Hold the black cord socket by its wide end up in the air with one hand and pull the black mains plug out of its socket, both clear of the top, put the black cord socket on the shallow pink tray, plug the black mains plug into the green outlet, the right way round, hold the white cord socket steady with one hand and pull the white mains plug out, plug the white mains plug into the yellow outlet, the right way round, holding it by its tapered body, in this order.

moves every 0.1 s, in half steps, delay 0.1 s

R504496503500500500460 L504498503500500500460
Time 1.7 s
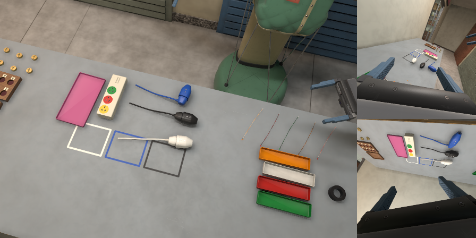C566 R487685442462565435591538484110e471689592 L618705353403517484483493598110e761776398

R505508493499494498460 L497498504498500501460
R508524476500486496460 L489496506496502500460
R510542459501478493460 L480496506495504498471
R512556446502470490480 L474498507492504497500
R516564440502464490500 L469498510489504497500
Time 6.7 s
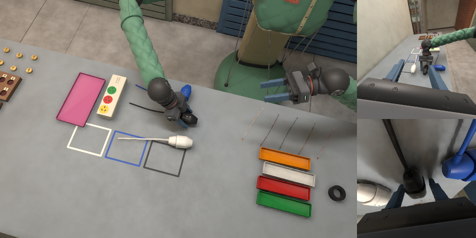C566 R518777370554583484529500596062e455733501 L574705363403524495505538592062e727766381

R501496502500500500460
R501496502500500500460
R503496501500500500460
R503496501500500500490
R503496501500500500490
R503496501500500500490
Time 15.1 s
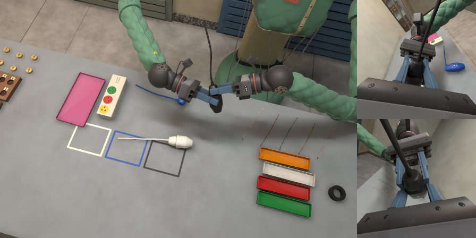C566 R540718361591507459475431432044e454727504 L533712369407536500526569568036e694754375

L494466539
L494472532
L495478525
L498480522
L502486512
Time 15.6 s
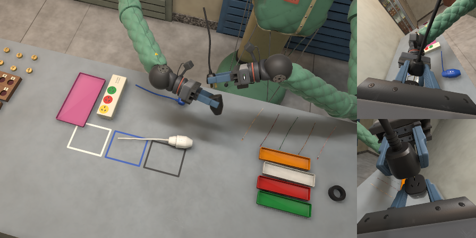C566 R541719360591508458475431432044e454727503 L531706377406534501526569567036e691751375

L503492505
hold
R503496501
R501496502499500503500
R487502505498502510500 L499500503497500499500
R468508508499504519500 L495504503
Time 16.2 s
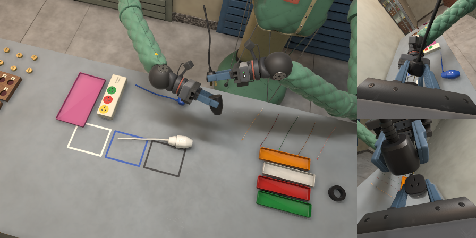C566 R539720360590510458476430432044e454727504 L531706377406535501526569567036e691751375

R449514511499506528500 L490506503495500498500
R439518512500506534500 L489508501494500497500
R434520512499506537500 L487510500494500497500
R433520510497508538500 L487514500492500497500
R427520511499508537500 L485516501491500496500
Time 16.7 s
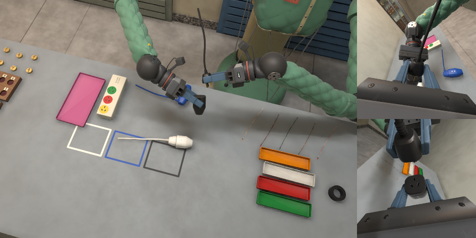C566 R525725362583532453492425434044e452722510 L527709377407537500528572564036e689750375

R419520513500506538500e497480520 L480516501491502496500
R417518514500506538500 L479516502491502496500
R414518513502508538500 L480518501491502496500
R410518514501508536500 L480518501491500496500
R406518515501506536500 L479518500490500498500
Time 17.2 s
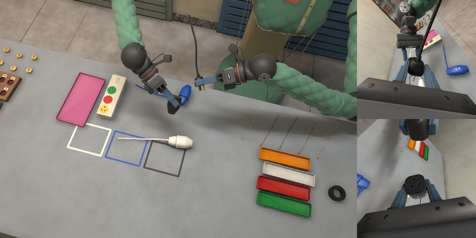C566 R499732365562559448515426435044e451716519 L521715377409541497533576557036e684748375

R401518518502506538500 L478518500490502498500
R400518516503506539500 L479518500492502497500
R397516518502506538500 L480518501492502497500
R395518519503506537500 L479518502493502499500
R392518523503508537500 L476516501493502499500
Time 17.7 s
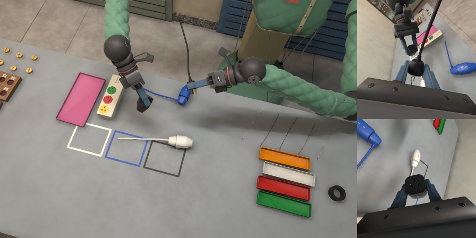C566 R471738369536576446536435432044e451714524 L514721376410543496535579550036e680748376

R394518522504506538500 L476516501493502499500
R391518526506506537500 L478516500493502499500
R394520526505504536500 L479516500494500501500
R394520526505504536500 L478514500494500501500
R399520526506502533500 L477514503494502501500
